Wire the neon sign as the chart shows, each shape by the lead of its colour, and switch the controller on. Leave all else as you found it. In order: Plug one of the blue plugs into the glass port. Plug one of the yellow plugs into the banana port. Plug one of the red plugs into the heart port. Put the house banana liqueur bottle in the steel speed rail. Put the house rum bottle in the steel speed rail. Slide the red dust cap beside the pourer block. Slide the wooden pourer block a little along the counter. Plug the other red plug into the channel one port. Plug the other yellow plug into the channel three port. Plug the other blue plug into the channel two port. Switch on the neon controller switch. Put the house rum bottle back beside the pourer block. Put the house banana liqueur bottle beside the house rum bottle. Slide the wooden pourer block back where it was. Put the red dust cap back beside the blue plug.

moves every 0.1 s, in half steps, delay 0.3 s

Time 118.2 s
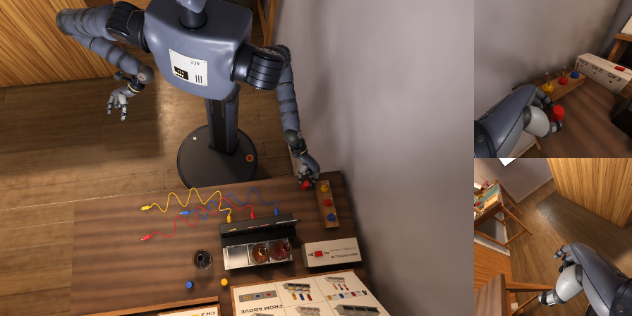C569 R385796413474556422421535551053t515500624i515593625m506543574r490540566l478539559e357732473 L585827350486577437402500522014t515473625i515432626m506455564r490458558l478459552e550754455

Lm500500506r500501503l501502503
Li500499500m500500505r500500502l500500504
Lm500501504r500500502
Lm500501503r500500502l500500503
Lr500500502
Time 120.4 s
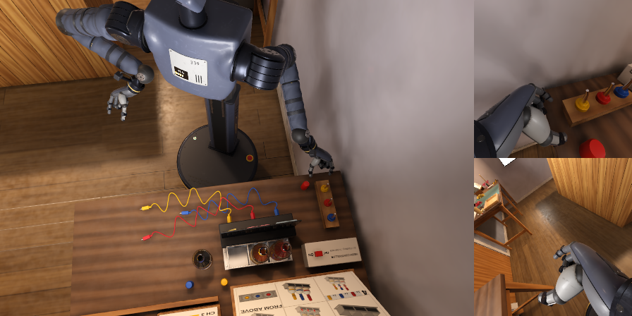C569 R385796413474557422421535551053t515500624i515593625m506543574r490540566l478539559e357732473 L603829360503581441401495487048t515496624i515410626m506457574r490460566l478461560e556753453

hold
L498504492
L497506483
L500506470
L501504465t500495500i500503499
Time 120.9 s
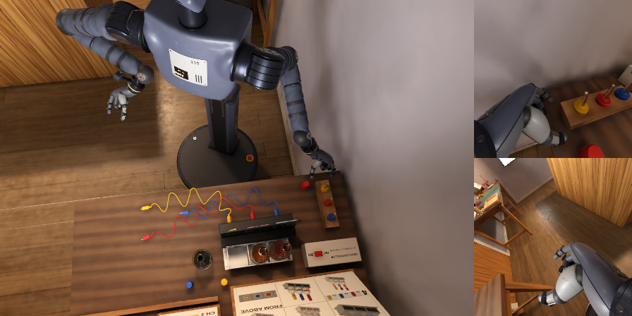C569 R385796413474556422421535551053t515500624i515593625m506543574r490540566l478539559e357732473 L604829360503581441401495487048t515496624i515410626m506457574r490460566l478461560e556753453

L501502469t500494500
L501502481t500494500i500505500e511506487
Lt500495500i500506500
L501500497499500498500t500495500i500506500
Li500505500
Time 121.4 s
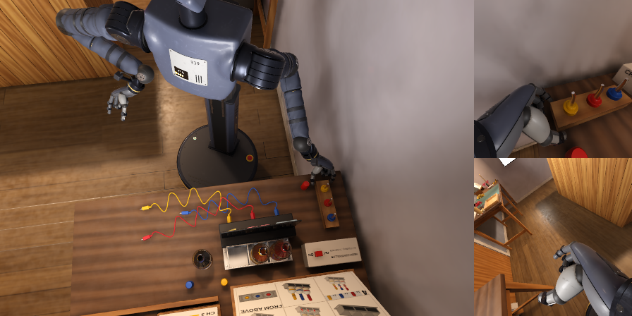C569 R385796413474557422421535551053t515500624i515593625m506543574r490540566l478539559e357732473 L604831353503581441401495487043t515493624i515413625m506457574r490460566l478461560e557757448

Lt500501500i500505500
Li500505500
L501500502t500494500i500506500
Lt501481498i502517498m500500497r500499498l501499498
Lt502470495i503526494r500500497
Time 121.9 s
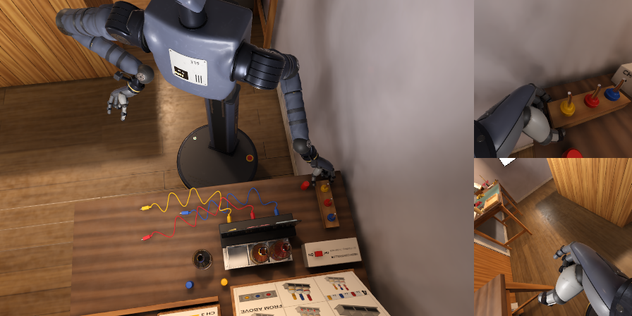C569 R385796413474556422421535551053t515500624i515593625m506543574r490540566l478539559e357732473 L604831352504581441401495487036t515489624i515420625m506457574r490460566l478461560e558757447

Lt502469494i503528493m500500497r500500497l501500497
Lt502468493i503531492m500500497r500500497l500500497
Lm500500497r500500497
L499500510m500500497r500500497l500500498
L497500520m500500497r500500497l501499498
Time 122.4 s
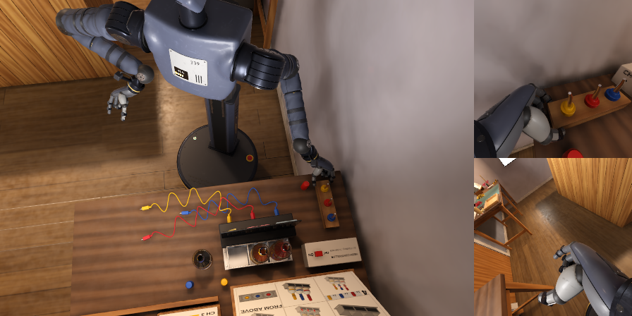C569 R385796413474557422421535551053t515500624i515593625m506543574r490540566l478539559e357732473 L604831352504581441401495487033t515487624i516422625m506457571r490460563l479460557e558757447

L496500534
L495500544m500500497r500499497l500499498
L495500549
L496500546e489478529
L494500535m500499498r499499499l500499499e492480523
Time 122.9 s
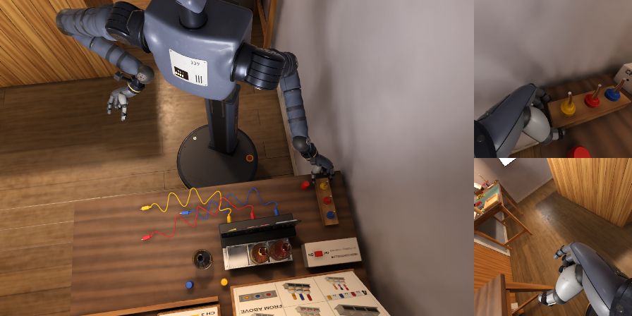C569 R385796413474557422421535551053t515500624i515593625m506543574r490540566l478539559e357732473 L603831357504581441401496487032t515487624i515422625m506457566r490460559l479460553e555755451

L497500523e493488516
L499500510e495496507
Lm500499500r500498499l500500499e499498503
hold
hold
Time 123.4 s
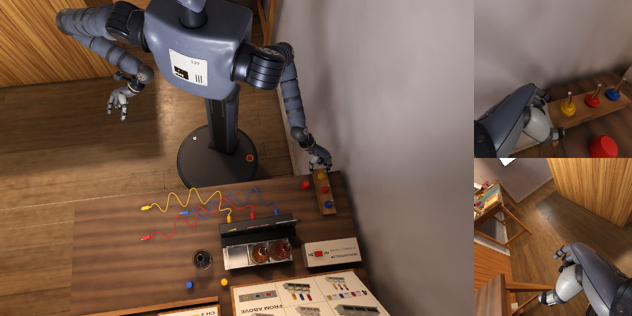C569 R385796413474556422421535551053t515500624i515593625m506543574r490540566l478539559e357732473 L602831366504581441401496487033t515487624i515422625m506456563r490458556l478458552e552751456

Lt501476496i502524495
Lt500492499i500508499
Lt500501500i500499500r500501500
Lt500502500i500498500
Lt500503500i500497500
Lt500503500i500496500
Lt500509500i500490500m500501505r500501502l501502502
Lt500507500m500502507r500502506l501502505
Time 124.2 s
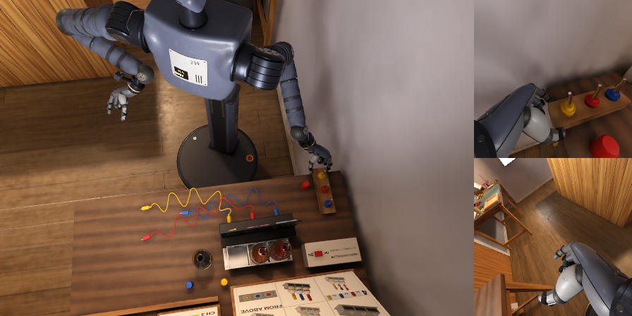C569 R385796413474557422421535551053t515500624i515593625m506543574r490540566l478539559e357732473 L602831366504581441401495487038t515490624i515419625m506455563r490458556l478458551e552751456

Lt500504500i500495500m500502508r500501505l500501504
Lm500500506l500501506
Lr500500502
Lm500500502r500500502
L500498500r500500502
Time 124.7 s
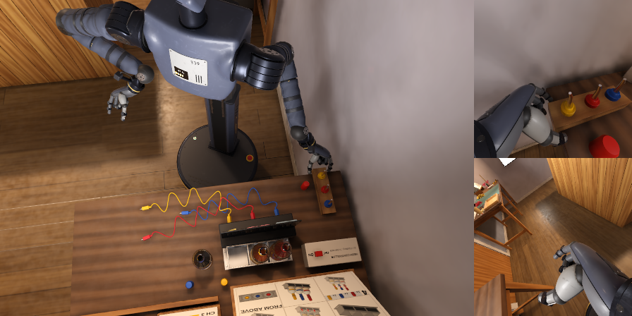C569 R385796413474556422421535551053t515500624i515593625m506543574r490540566l478539559e357732473 L602831366504581441401495487049t515497624i515410626m506457572r490459561l478461556e552751456

L500488500m500500501r500500502l501500501
L499474503r500500502
L500450504r500500502
L501426506
L500414504r500501501e528446530
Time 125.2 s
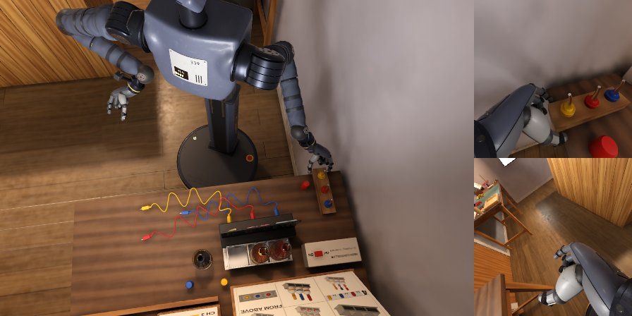C569 R385796413474557422421535551053t515500624i515593625m506543574r490540566l478539559e357732473 L602829366504581441401495487049t515497624i515410626m506457574r490459564l479461559e552751457

L498416497t500496500i500503500e534446524
L500426470499502503500t500493500i500504500e544466501
L502440442500502504500t500492500i500507500m500500499r500500499l500500499e555492476
L503466416501500506500t500498500i500502500m500500501r500499500l500499500e562524447
L503490400501500506500t500497500i500504500m500500501
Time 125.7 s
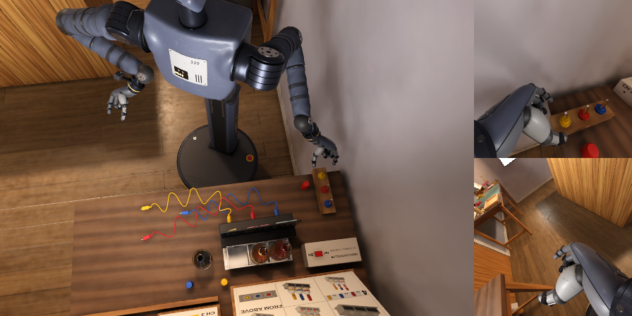C569 R385796414474556422421535551053t515500624i515593625m506543574r490540566l478539559e357732473 L602809366504581441401495487046t515495625i515412626m506456574r490460566l479461560e558739463

L504498392501500506500m500500501r500500501e530568414
L504500392501500506500t501486499i501514499m500500498r500500498l500500498
L502500393500500504500t500499500i500502500m500500499r500501500l500501500
L501498394500500504500t500493499i500507499m500500499e536540400
L503498395501500506500t499504500i499495500m500500501r500500501
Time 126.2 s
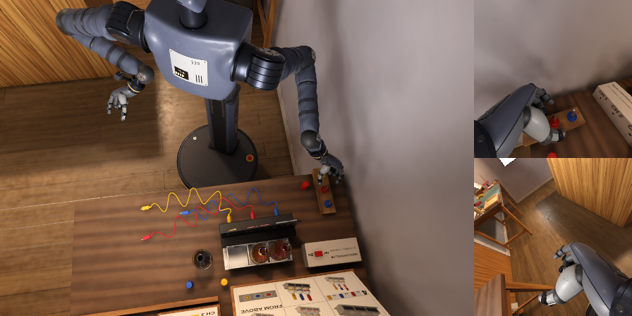C569 R385796413474557422421535551053t515500624i515593625m506543574r490540566l478539559e357732473 L602803342499581442401490487036t515488624i515418626m506456575r490460566l479460560e571747449

L505502394501500506500t500503500
L503510395501500506500e518522396
L503518402e512516402
L502534426502500503500
L502550451
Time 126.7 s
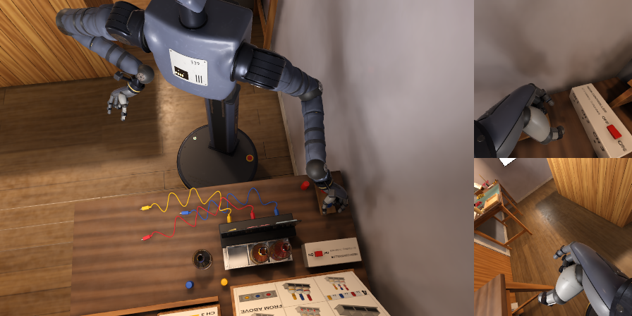C569 R385796413474556422421535551053t515500624i515593625m506543574r490540566l478539559e357732473 L603804310494581442402484487032t515486624i515420625m506456574r490460566l479461560e579759416

L502556474
L500556488
L499546494
L500534496
L501518497e500500496
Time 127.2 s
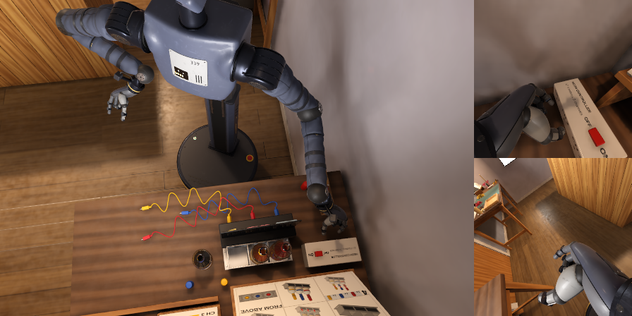C569 R385796413474557422421535551053t515500624i515593625m506543574r490540566l478539559e357732473 L604815297493582443402483487033t515486624i515420625m506456574r490460566l479461560e578763402

hold
hold
hold
hold
hold
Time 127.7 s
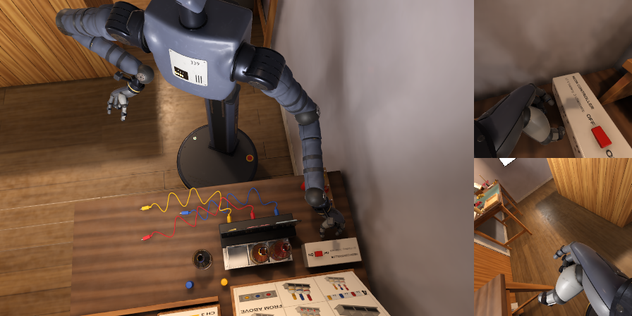C569 R385796413474557422421535551053t515500624i515593625m506543574r490540566l478539559e357732473 L604821296493582443402483487033t515486624i515420625m506456574r490460566l479461560e576764400

hold
L499512498
L499526498
L500540496
L501542490
L502530483
L503514480
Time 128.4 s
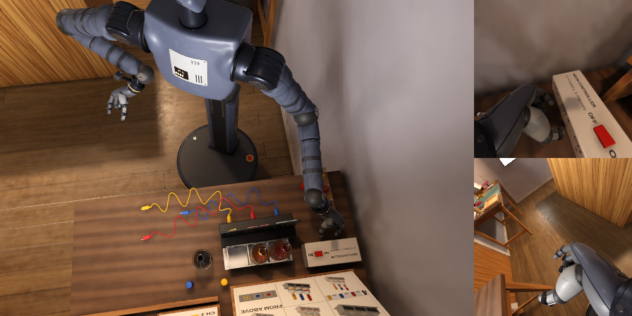C569 R385796413474556422421535551053t515500624i515593625m506543574r490540566l478539559e357732473 L604825296493582443402482487033t515486624i515420625m506456574r490460566l479461560e575765399

L503504477
L503500477
L502498474
L504500466i502499501
L504500461497502499500t505500501
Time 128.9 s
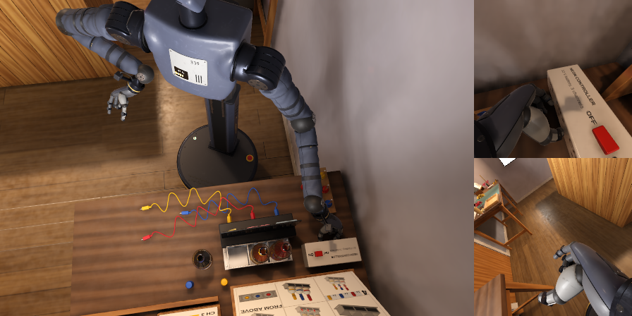C569 R385796414474556421421535551053t515500624i515593625m506543574r490540566l478539559e357732473 L604830292493582443402483487034t512487624i513420625m506456574r490460566l479461560e572766393

L502500462t507500501i503500501
L500500468t509500501
R501500497 L499500473t510500501i503501500
Lt511500501i503501500
L499498482t512500501i503502500
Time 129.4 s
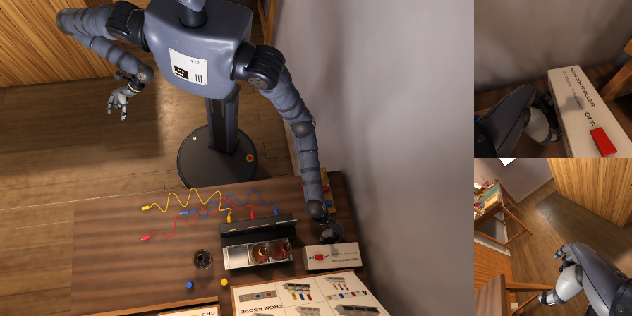C569 R385796414474556421421535551053t515500624i515593625m506543574r490540566l478539559e357732473 L605830288493582443402483488034t509486624i514419626m506456574r490460566l479461560e571766389

Lt512500500
L500496488
Lt507499500i501502500
R500500496 L503496489498496501500t503494500i500506500m500500498r500500499l500499499e501496490
L501496486498494501500t501493499i499507499m500500497r500500497l501500497e498496485
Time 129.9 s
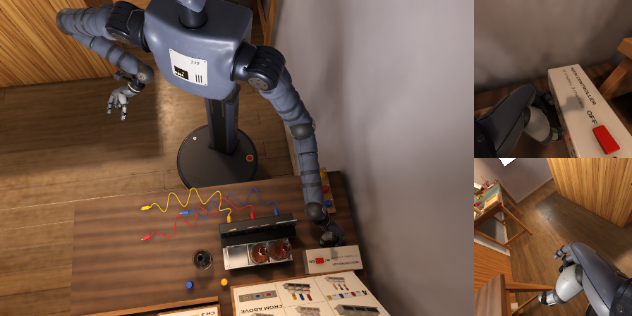C569 R385796414474556422421535551053t515500624i515593625m506543574r490540566l478539559e357732473 L605830286492582443402483488034t514487625i516419626m506456574r490460566l479461560e571766387

L502496483m500500497l501500497
L502498483t503495500i500504500m500500497r500500497l501500497
R501500497 L503500485497498499500t504497500i501502500m500500497
Li502500500r499499499l500499499
Lt505499500m501500500l500499500
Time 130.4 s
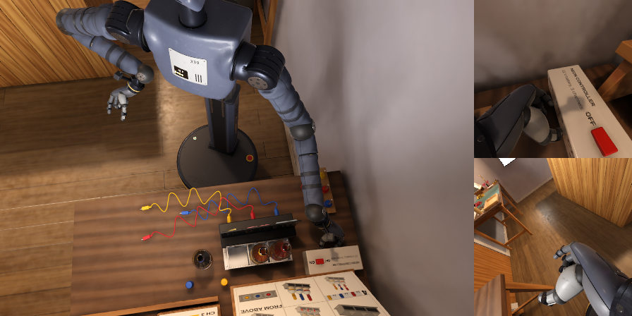C569 R385796414474556422421535551053t515500624i515593625m506543574r490540566l478539559e357732473 L605830285493582443403482486032t510486624i514422625m506456571r491460563l479461557e571766385

L500498488t505499501m500500501r500499501l500500501
L500496491t505495500i501503500m500500502r500500502l500500502
R502498499 L500480496t506486499i502512499r500500501l500500501
L500460504t506476496i503523496m500500498r500500498l500500499
R500500500 L498436517t507470492i505529492m500500497l501500498
L496420530t505475492i504523492m500500497r500500497l501499498e531488547
L495412549t502487497i501511497m500500497r500500497l501499498e535482558
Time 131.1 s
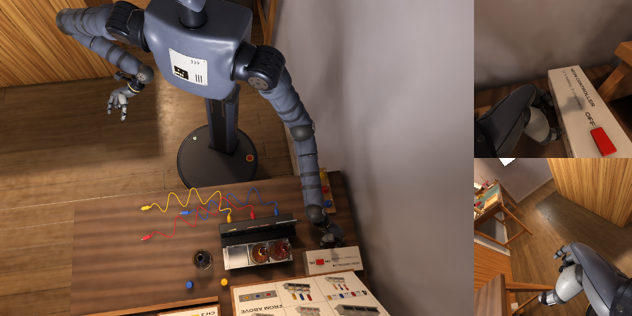C569 R385796414474556422421535551053t515500624i515593625m506543574r490540566l478539559e357732473 L605829284494582443403482485026t510482624i514425625m506456571r490459563l479460557e571766385

R500500500 L493410561t499517506i497484506m500500506r500501505l500501505e531482568
L487434560m500500504
L491472533r500500505l500501504
L496494509m500500502
hold
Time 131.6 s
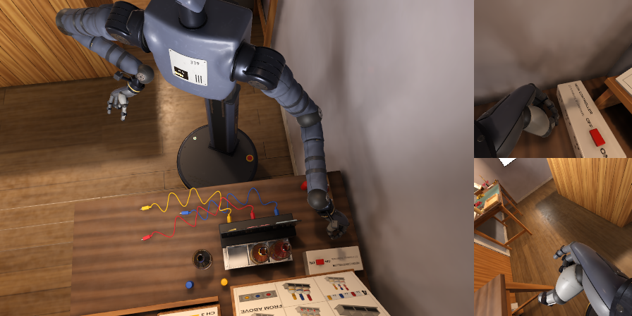C569 R385796413474556422421535551053t515500624i515593625m506543574r490540566l478539559e357732473 L604808294494581442403483485000t516460621i517445622m507457568r490460561l479460555e578762399

hold
Lm500500502
hold
L497494511
L492488523500502500500
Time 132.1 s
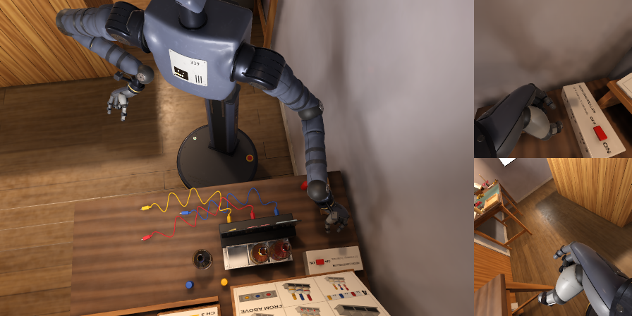C569 R385796413474557422421535551053t515500624i515593625m506543574r490540566l478539559e357732473 L603805298494581442403483485016t515475624i516432625m507457573r490460566l479461560e578762403

L490480535
L486476545500502500500
L474474567500504500500
L458474592500508500500e492480596
L435476596497512499500e483476606
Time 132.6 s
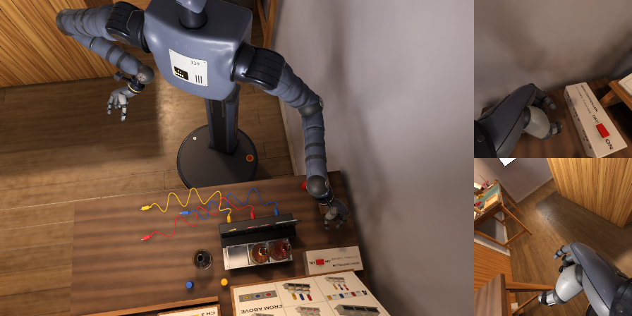C569 R385796413474557422421535551053t515500624i515593625m506543574r490540566l478539559e357732473 L601802303494581442403483486016t515475625i516432625m507457574r490460566l479461559e579761408

L414480584497518499500e474476597
L397490553495524498500e470486569
L383500520495528498500e471498539
L377506498493530499500e474510515
L377508489493532499500e476516502
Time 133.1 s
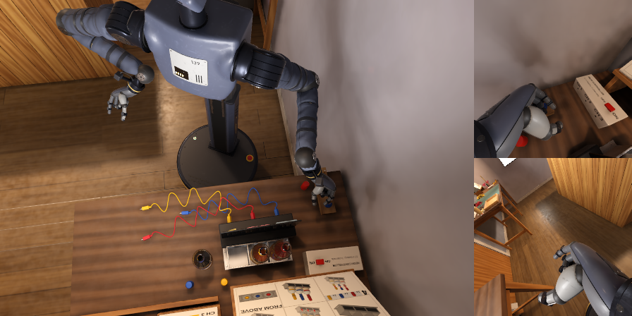C569 R385796414474556422421535551053t515500624i515593625m506543574r490540566l478539559e357732473 L587796324489581442402483495016t515475625i516432625m507457575r490460566l479461559e575757431

L377510489495532498500e476520495
L377508489495532498500e475520489
L377506489493532499500e475522484
L377508489493532499500e475526480
L377510489493532499500e470528475
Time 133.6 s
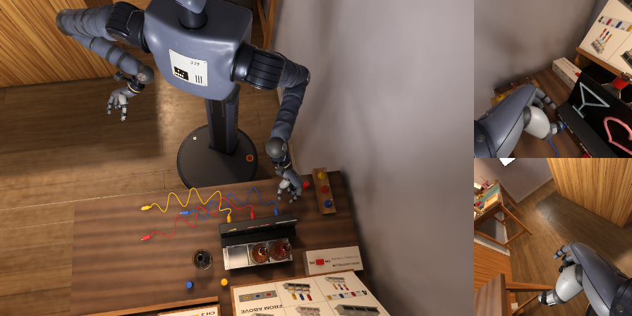C569 R385796413474557422421535551053t515500624i515593625m506543574r490540566l478539559e357732473 L554797325475578443404486523016t515475625i516432625m507457575r490460566l479461559e567760436

L378508486495532498500e467528470
L378510483495530498500e467530461
L377512481496528500500e477530442
L378514479496526500500e475530434
L380514473496522500500e474528421
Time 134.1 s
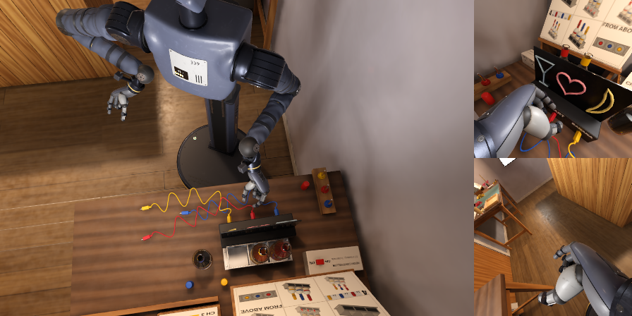C569 R385796413474557422421535551053t515500624i515593625m506543574r490540566l478539559e357732473 L520798322460575448414490551016t515475625i516432625m507457575r490460566l479461559e559767430

L380516471496520500500e464528419
L381518468497520499500e458524413
L379518469497520499500e460518403
L381518468497518499500e458510395
L383518467497518499500e453502396
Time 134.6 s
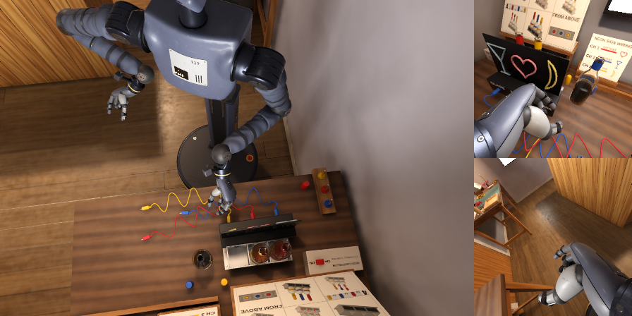C569 R385796413474557422421535551053t515500624i515593625m506543574r490540566l478539559e357732473 L486802316450573454428493569016t515475625i516432625m507457575r490460566l479461559e550775411

L382518465497518499500e447494397
L385524466497518499500e435490417
L390534467497518499500e427490442
L412546474498518501500
L441556480498518501500
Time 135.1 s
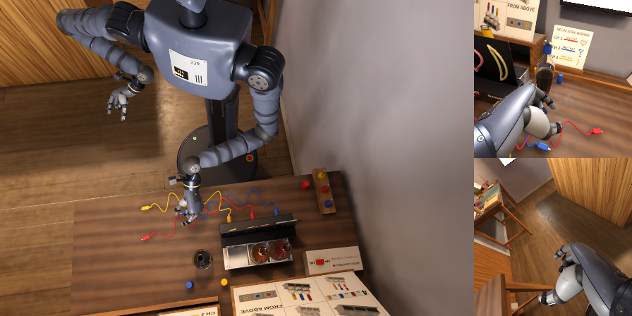C569 R385796413474556422421535551053t515500624i515593625m506543574r490540566l478539559e357732473 L453807308443573461441497580016t515475625i516432625m507457575r490460566l479461559e537777384

L467554486497516499500
L483540491498510501500
L494522494
L499510498500502500500
hold
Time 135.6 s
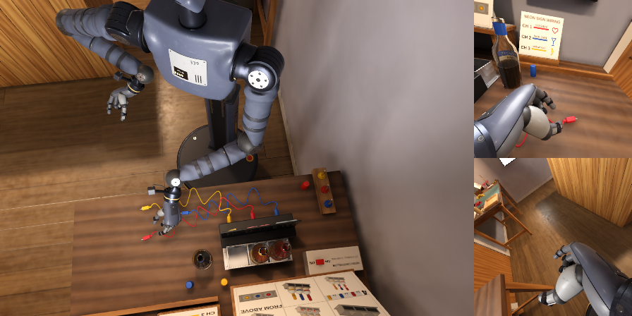C569 R385796413474557422421535551053t515500624i515593625m506543574r490540566l478539559e357732473 L432819301438572468454500589016t515475625i516432625m507457575r490460566l479461559e522775374

L501500502
hold
hold
hold
hold
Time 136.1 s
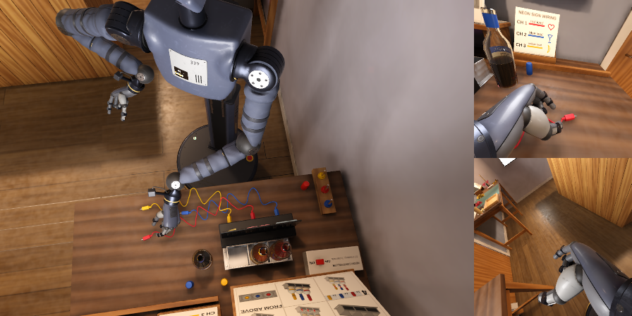C569 R385796413474556422421535551053t515500624i515593625m506543574r490540566l478539559e357732473 L431822300438572469456500590016t515475625i516432625m507457575r490460566l479461559e521775374

L489508492
L477516483500498500500
L463522475501496502500
L457528472e440476467
L465532478502498499500e451472461
L481528486e466476468
L493520495e482486480
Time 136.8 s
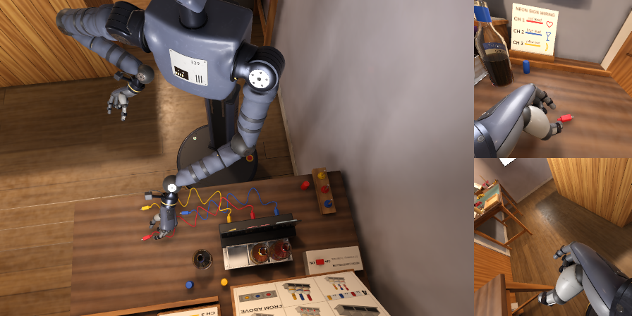C569 R385796413474556422421535551053t515500624i515593625m506543574r490540566l478539559e357732473 L427825297438572469455500589016t515475625i516432625m507457575r490460566l479461559e514773372

L499510498e492492486
L500504500
L500502500500500500500
hold
hold
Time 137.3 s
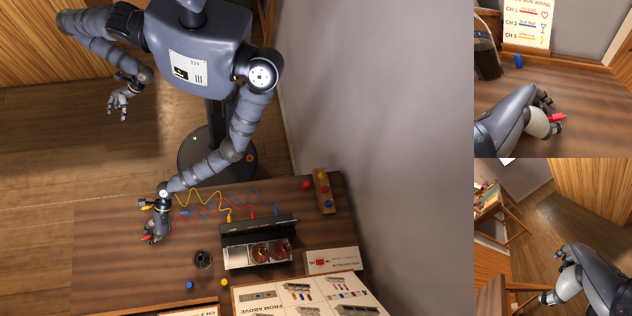C569 R385796413474557422421535551053t515500624i515593625m506543574r490540566l478539559e357732473 L422832294438572469454499589016t515475625i516432625m507457575r490460566l479461559e506768364

hold
L500504500
L500510500e496496493
L500512500e496494489
L502510499e497494490
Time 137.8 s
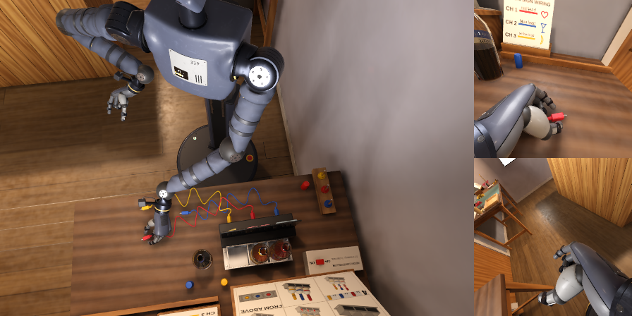C569 R385796413474556422421535551053t515500624i515593625m506543574r490540566l478539559e357732473 L421832294438572469454499589016t515475625i516432625m507457575r490460566l479461559e506768364

L501512502e494494494
L500500500
Li499500500
hold
hold
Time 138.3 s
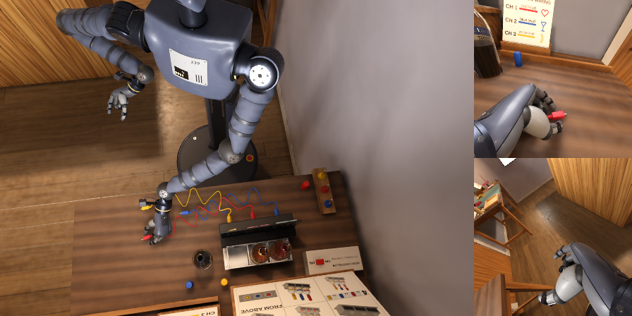C569 R385796414474556422421535551053t515500624i515593625m506543574r490540566l478539559e357732473 L421834294438572468454500589016t516475624i516432625m507457575r490460566l479461559e505766362

Lt499500500
hold
L503500501t499497500i500502500
L503498501497500499500t499495500i500505500
L503498501t500495500
